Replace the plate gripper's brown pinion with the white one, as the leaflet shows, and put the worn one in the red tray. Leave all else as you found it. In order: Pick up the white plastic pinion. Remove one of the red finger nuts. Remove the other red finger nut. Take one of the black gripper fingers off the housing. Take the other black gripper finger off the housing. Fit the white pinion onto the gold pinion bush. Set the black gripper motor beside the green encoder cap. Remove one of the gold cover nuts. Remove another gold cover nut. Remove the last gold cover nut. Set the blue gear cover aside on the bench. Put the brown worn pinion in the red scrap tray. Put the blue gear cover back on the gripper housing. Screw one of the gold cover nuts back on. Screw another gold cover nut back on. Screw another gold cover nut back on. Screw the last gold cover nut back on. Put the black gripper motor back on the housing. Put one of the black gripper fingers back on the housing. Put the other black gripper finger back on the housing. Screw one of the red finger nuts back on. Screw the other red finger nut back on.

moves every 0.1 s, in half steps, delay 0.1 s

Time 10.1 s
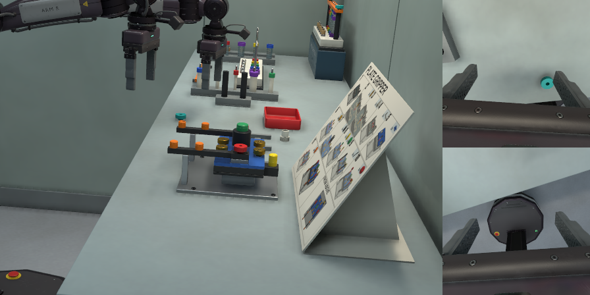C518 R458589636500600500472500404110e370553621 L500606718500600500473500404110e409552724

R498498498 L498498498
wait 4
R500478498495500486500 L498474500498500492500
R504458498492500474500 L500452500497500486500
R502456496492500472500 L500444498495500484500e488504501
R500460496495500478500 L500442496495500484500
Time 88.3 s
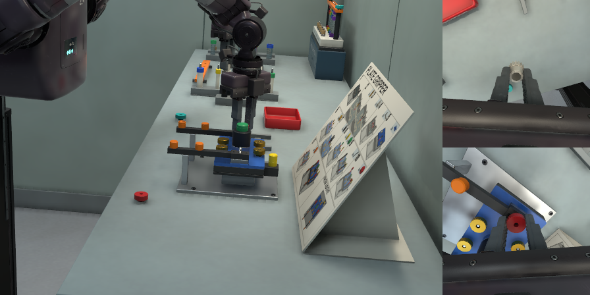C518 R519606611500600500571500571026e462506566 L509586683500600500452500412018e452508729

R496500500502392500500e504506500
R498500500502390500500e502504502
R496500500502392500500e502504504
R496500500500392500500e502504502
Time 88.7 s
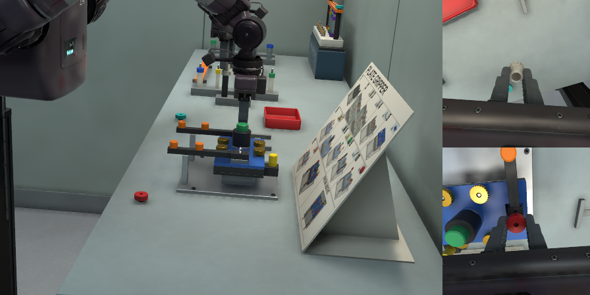C518 R519606611500600500495500600026e462506566 L509586683500600500452500412018e451508729

R496500500500392500500e504506502
R496500500502392500500e504506502
R496500500502392500500e504506500
R496500500500390500500e504506502
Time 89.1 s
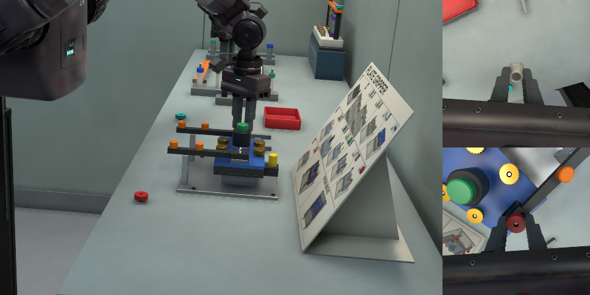C518 R519606611500600500423500564026e462506566 L509586683500600500452500412018e451508729

R498500500500390500500e504506502
R498500500500392500500e504504504
R498500500500392500500e504504504
R498500500500392500500e502506502
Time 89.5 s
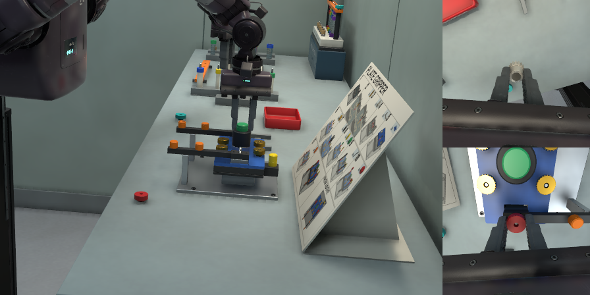C518 R519606611500600500401500486026e462506566 L509586683500600500452500412018e452508729

R498500500502392500500
R498500500502416500500
R496500500500460500500
R496500500500490500500
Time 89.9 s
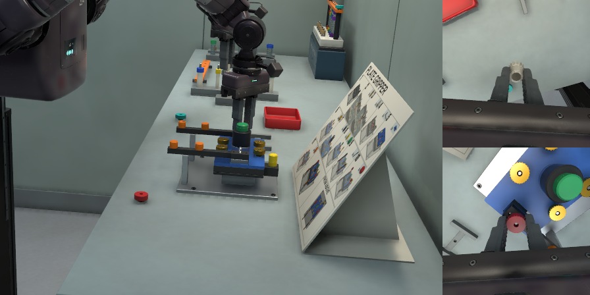C518 R519606611500600500432500427026e460504567 L509586683500600500452500412018e451508729

hold
hold
R498500498500502500514
R498500498500502500507
hold
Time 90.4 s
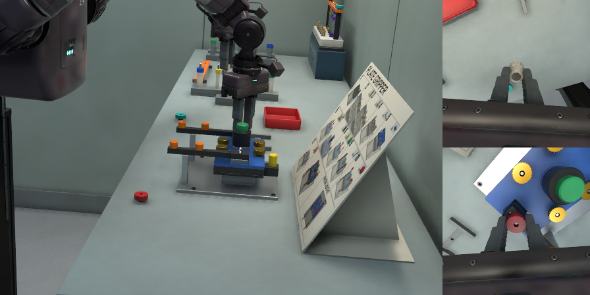C518 R519606611500600500433500425026e460504568 L509586683500600500452500412018e451508729

hold
hold
hold
R496498498500524500500
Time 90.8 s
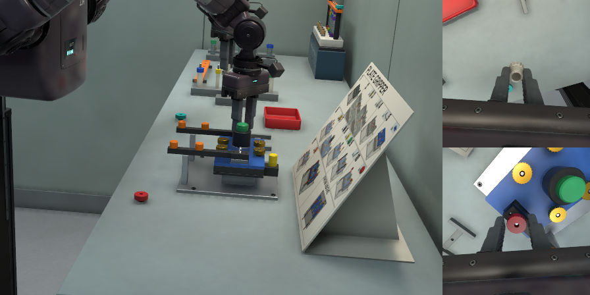C518 R519606612500600500433500426033e460504568 L509586683500600500452500412018e451508729

R496498500500568500500
R498498500502600498500
R498500498500608498500
R498500498500608500500
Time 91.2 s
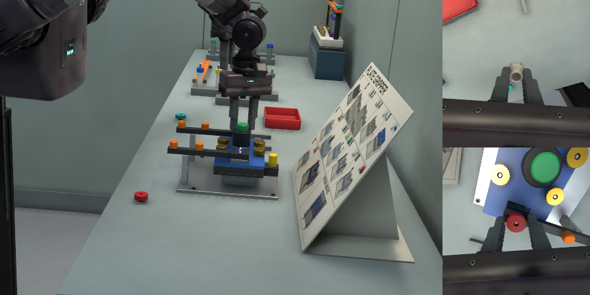C518 R519606612500600500404500472033e462507565 L509586683500600500452500412018e451508729

R496498500500608500500
R496498498500610500500
R496500498500608500500
R498500498500608500500
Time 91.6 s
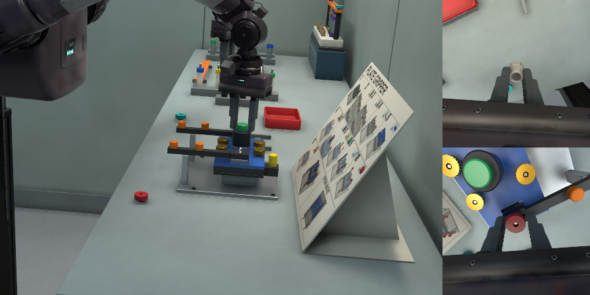C518 R519606612500600500415500553033e466513561 L509586683500600500452500412018e451508729

R498498498500608500500e508518497
R496498498500608500500e504510500
R496498500500608500500e502504504
R498500498500610500500e500500506
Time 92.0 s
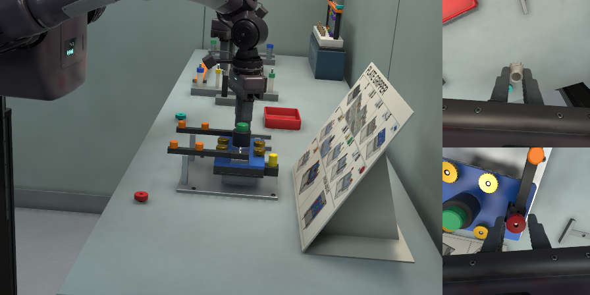C518 R519606612500600500481500598033e467517559 L509586683500600500452500412018e451508729

R498498498500610500500e502504504
R496498498500608500500e502504504
R498498498500608500500e502502506
R498498498500608500500e502502506
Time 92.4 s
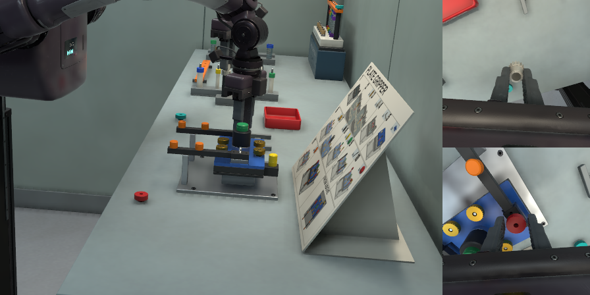C518 R519606611500600500560500580033e467517559 L509586683500600500452500412018e451508729

R496500500500610500500e502504506
R496500500500610500500e502502506
R496498498500608500500e502502506
R496498498500608500500e502504504
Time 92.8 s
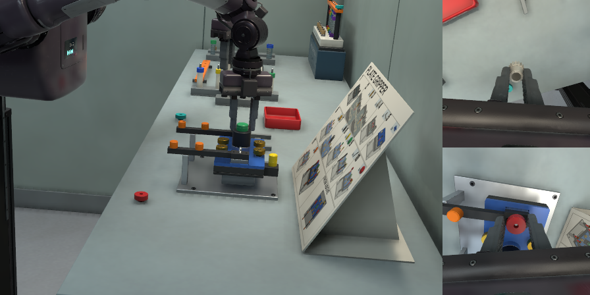C518 R519606612500600500600500508033e467517559 L509586683500600500452500412018e451508729

R498498498500608500500e502504504
R498498498500610500500e502502506
R496500498500610500500e502502506
R496500498500584500500e502502506
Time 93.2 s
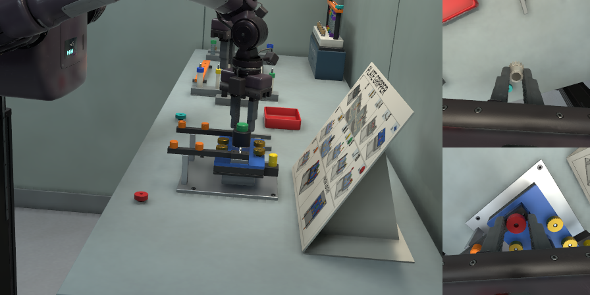C518 R519606612500600500573500432033e467517559 L509586683500600500452500412018e451508729

R498498498500538500500
hold
hold
R496500498502500500467
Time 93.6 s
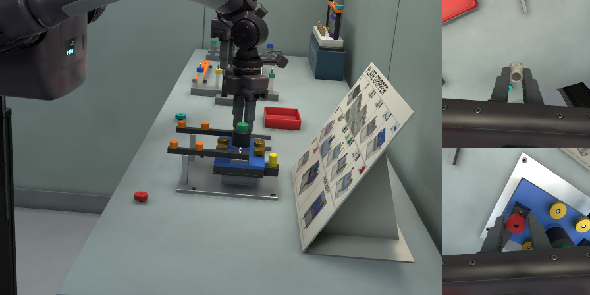C518 R519606612500600500552500414033e467517560 L509586683500600500452500412018e452508729

hold
hold
hold
hold
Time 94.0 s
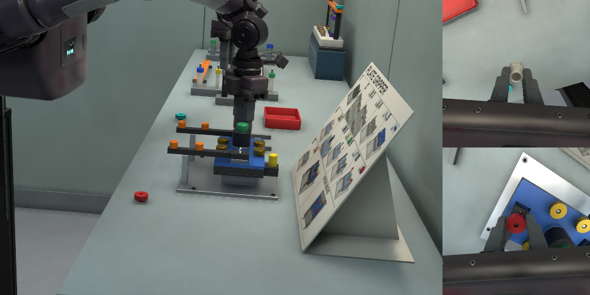C518 R519606611500600501552501414026e467517559 L509586683500600500452500412018e452508729

hold
R498498500500492500500
R498498500500454500500
R496498500500412498500e491478517
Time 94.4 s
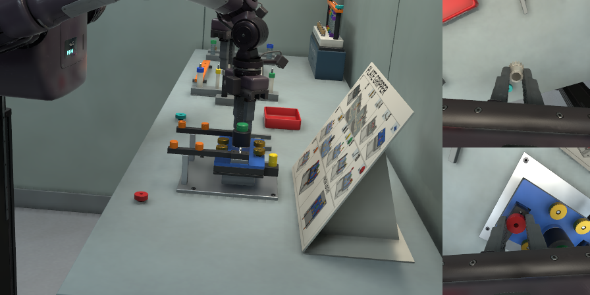C518 R519606611500600500558501418026e467517559 L509586683500600500452500412018e452508729

R496498500500394498500
R496498500500392500500
R496498500500392500500
R496498500500392498500e486472523
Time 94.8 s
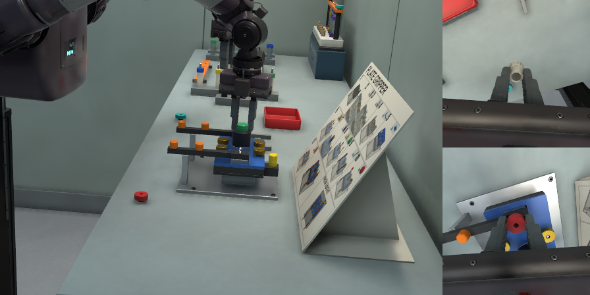C518 R519606611500600500599500484026e465512562 L509586683500600500452500412018e451508729

R496498500500390498500
R496498500500390500500e493488516
R496498500500392500500e499498510
R496498500500392500500e502504504
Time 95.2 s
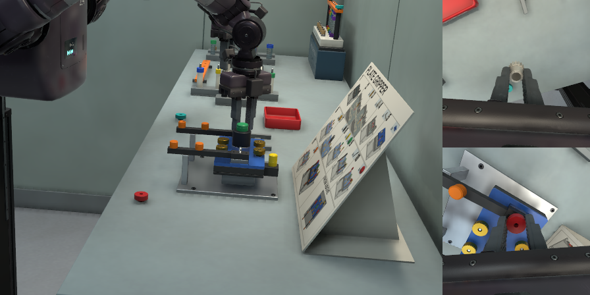C518 R519606611500600500578500563026e462506566 L509586683500600500452500412018e451508729

R496498500500392500500e502504504
R496498500502392500500e504504502
R496498500502390500500e504504502
R496498500502392500500e504504502
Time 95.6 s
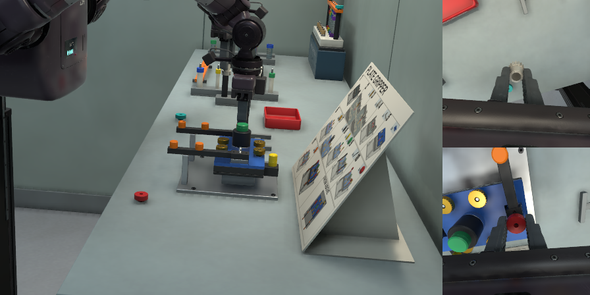C518 R519606611500600500506500600026e462506566 L509586683500600500452500412018e451508729

R496498500502392500500e504506502
R496498500502392500500e504506502
R496498500502392500500e504506500
R496498500502390500500e504504502
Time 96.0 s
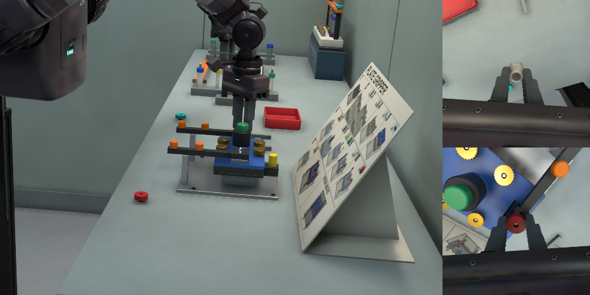C518 R519606611500600500430501572026e461506566 L509586683500600500452500412018e451508729

R496498500502390500500e504506502
R496498500502392500500e504506504
R496498500500392502500e502504504
R496498500500390500500e504506504
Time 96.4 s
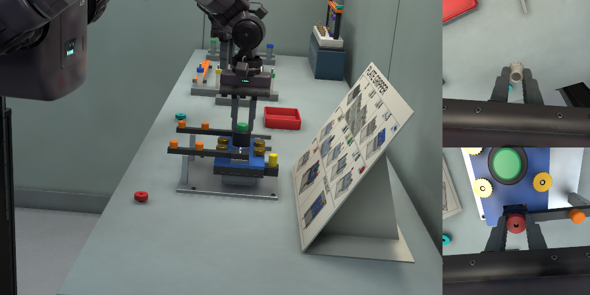C518 R519606611501600500400501497026e461505566 L509586683500600500452500412018e451508729

R496498500500390500500
R496498498500400502500
R496498498500438500500
R496498500500478500500
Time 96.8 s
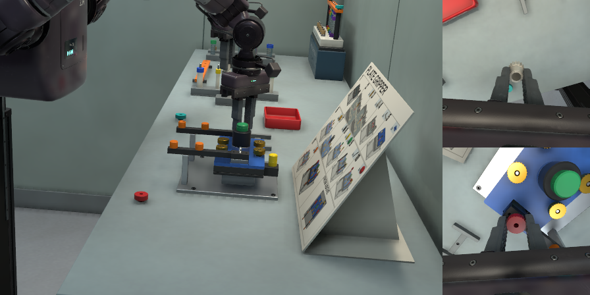C518 R519606611500600500430500428026e460504568 L509586683500600500452500412018e451508729

hold
hold
R496498498502502500515
R496498498502502500508
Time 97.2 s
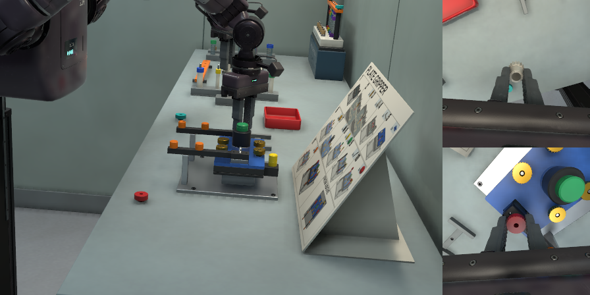C518 R519606611500600500434500425026e459503569 L509586683500600500452500412018e451508729

hold
hold
hold
hold
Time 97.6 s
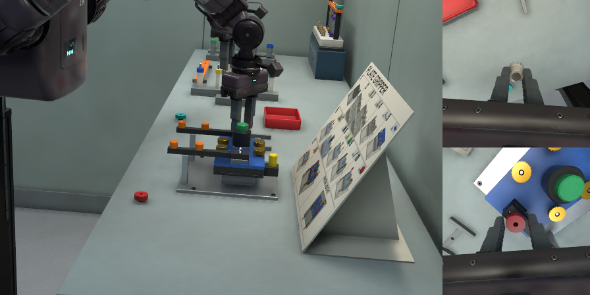C518 R519606612500600500433501426034e459503568 L509586683500600500452500412018e451508729

R500498498500508500500
R500498498500546500500
R498500500500588500500
R496500498500606500500
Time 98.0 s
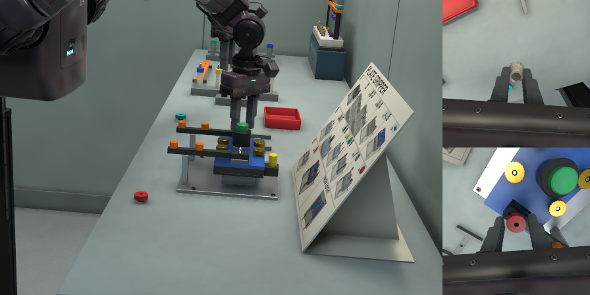C518 R519606612500600500417500444034e460504567 L509586683500600500452500412018e451508729

R496498498500608500500
R498498498500608500500
R496500498500608500500
R496500498500608500500
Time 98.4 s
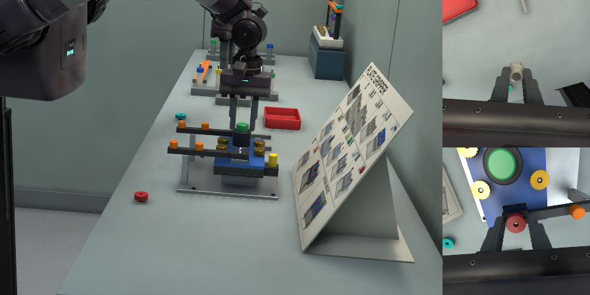C518 R519606612500600500403500524034e464510563 L509586683500600500452500412018e451508729

R498498498500608500500
R498498500500610500500
R498498500500610500500e510522497
R496500498500608500500e506512500
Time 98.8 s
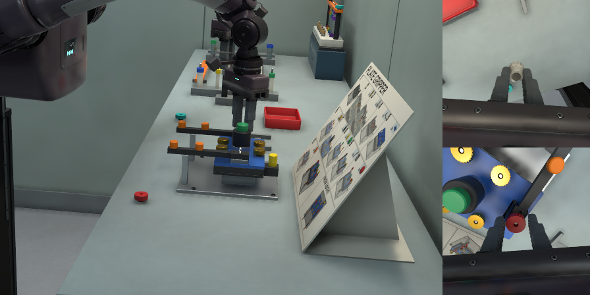C518 R519606612500600500453500588034e467516560 L509586683500600500452500412018e451508729

R496500498500608500500e502504504
R496498498500608500500e502502506
R498498498500608500500e502502506
R498498498500608500500e502502506
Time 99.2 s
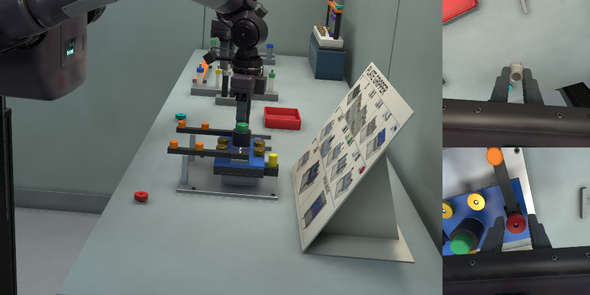C518 R519606612500600500533500594034e467517559 L509586683500600500452500412018e451508729

R496498498500608500500e500500506
R496498500500610500500e502504504
R496500498500610500500e504506504
R498500498500608500500e502502506
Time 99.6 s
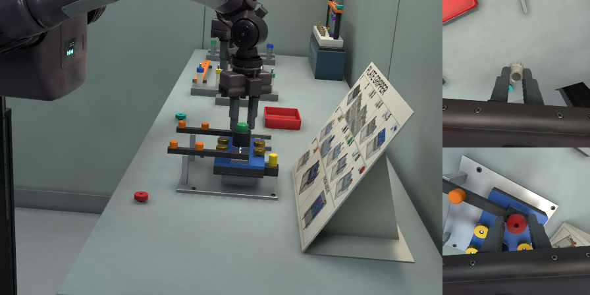C518 R519606612500600500592500538034e467517559 L509586683500600500452500412018e451508729

R498498498500608500500e502504506
R496498498500608500500e502504506
R496498498500608500500e502502506
R498498500500610500500e499498508
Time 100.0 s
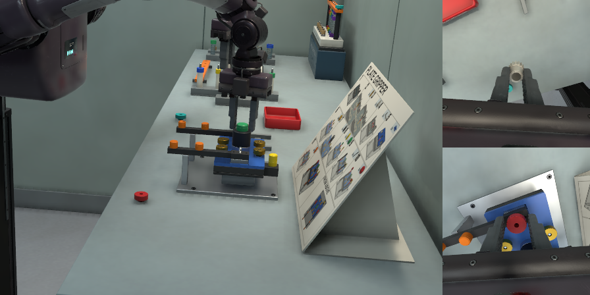C518 R519606611500600500591500458034e467517559 L509586683500600500452500412018e451508729

R498498500500602500500e502502506
R496500498500562500500
R496500498502522500500
hold
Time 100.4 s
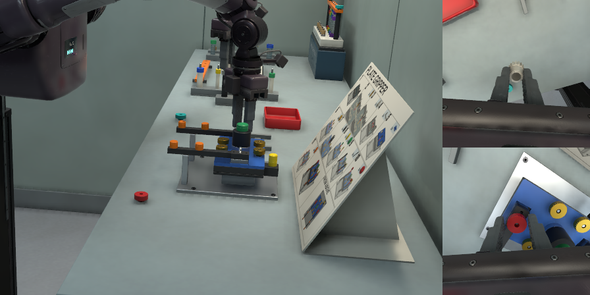C518 R519606612500600500551500414034e467517559 L509586683500600500452500412018e452508729

hold
R498498498500498500467
hold
hold
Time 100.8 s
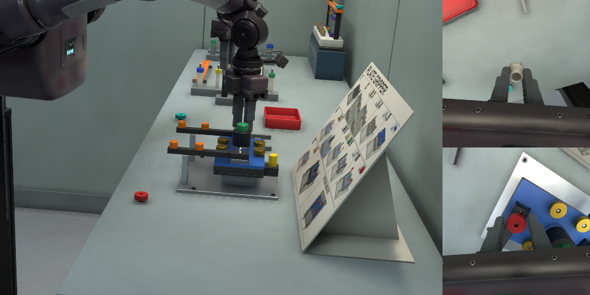C518 R519606611500600500551500414034e468518559 L509586683500600500452500412018e452508729

hold
hold
hold
R496498500500492500500
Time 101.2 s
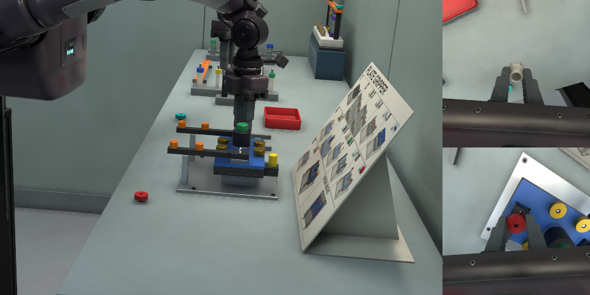C518 R519606611500600500552500414025e468517559 L509586683500600500452500412018e452508729

R496498500500454500500
R496498500500414500500e491478517
R496498500500394498500
R496498498500392498500
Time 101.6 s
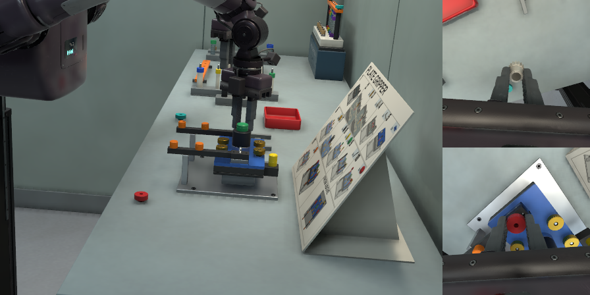C518 R519606611500600500584500445025e466515560 L509586683500600500452500412018e451508729

R496498498500392500500
R496498498500390500500e486474525
R496498500500390500500
R496498498500392498500
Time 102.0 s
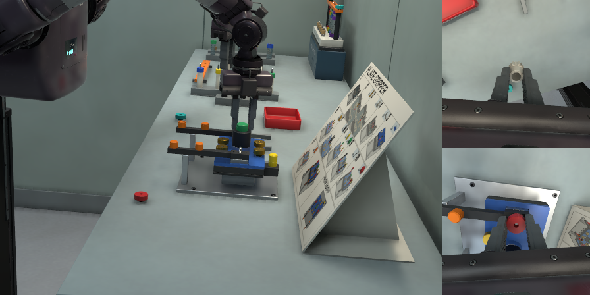C518 R519606611500600500597500526025e463509564 L509586683500600500452500412018e451508729

R496498498500392498500e499496508
R498498498500392500500e504504504
R498498498500392500500e504506506
R498498500500392500500e502504504
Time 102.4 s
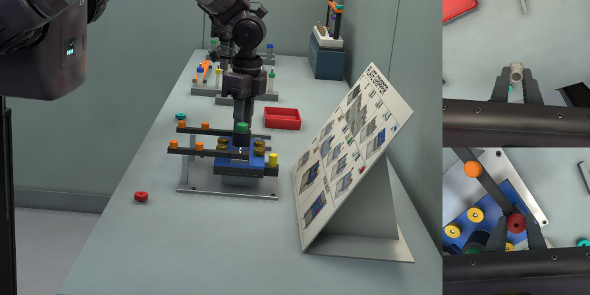C518 R519606611500600500546500589025e462506566 L509586683500600500452500412018e451508729

R496498500500392500500e502504502
R496498500502390500500e504504502
R498498500502390500500e502504502
R496498500500392500500e504506502
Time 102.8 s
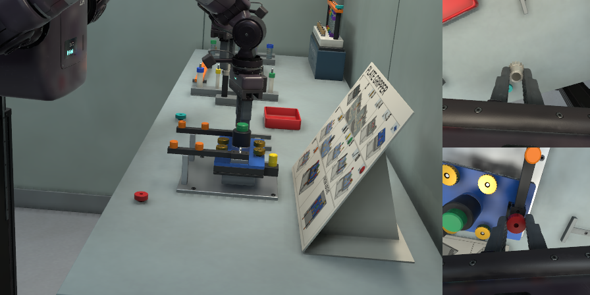C518 R519606611500600500465500594025e462506566 L509586683500600500452500412018e451508729

R496498500500392500500e502504502
R496498500502390500500e502502502
R496498500502390500500e502502504
R496498500500392500500e504504504
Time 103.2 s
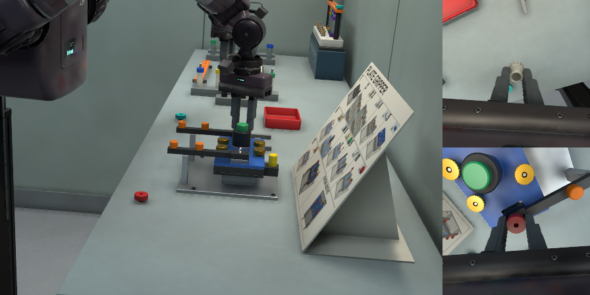C518 R519606611501600500407501537025e461506566 L509586683500600500452500412018e451508729

R496498500500392500500e504506504
R496498500500390502500e504506504
R496498500500390502500
R496498500502400502500
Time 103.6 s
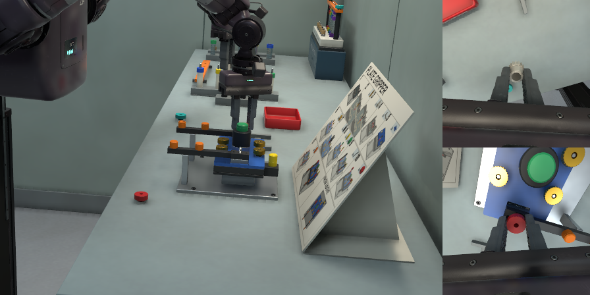C518 R519605611500600500410500456025e461506566 L509586683500600500452500412018e451508729

R496498498502438500500
R496498498500478500500
hold
hold
